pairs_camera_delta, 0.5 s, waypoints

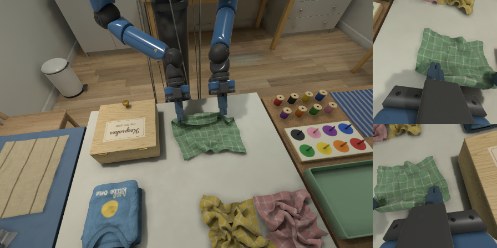R -25 -27 690, 11 98 18, -99 12 -3, 2. L 149 -49 696, 11 98 18, -99 12 -4, 1. Base. Camera 609, -4 -58 -81

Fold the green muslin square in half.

R: position x=-2 y=-8 z=+36 rotation rx=-1.9 ry=-0.3 rz=+0.1 grip=-2 | L: position x=-2 y=-8 z=+37 rotation rx=-2.4 ry=+0.2 rz=-0.1 grip=-1 | base forward=+0 left=+0 turn_left=+0.0
